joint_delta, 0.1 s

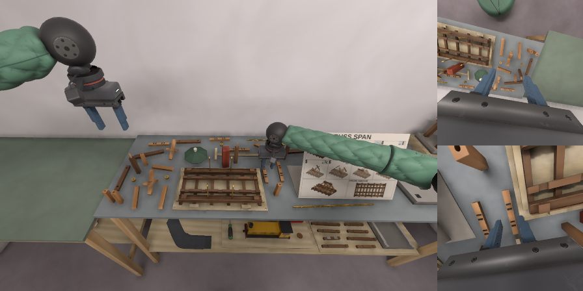R joints 64 50 -82 111 70 -84 61, 691 -220 945, 0 0 -100, 0 100 0, 34. L joints 98 71 -81 133 103 -100 64, 539 320 1294, 0 0 -100, 0 100 0, 59. Torso joints 829. Base. Head 1 43. Camera 146 4 1593, 73 2 -69, 3 -100 0

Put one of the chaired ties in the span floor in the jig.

R486494496488486512502500 B500500500 E499500
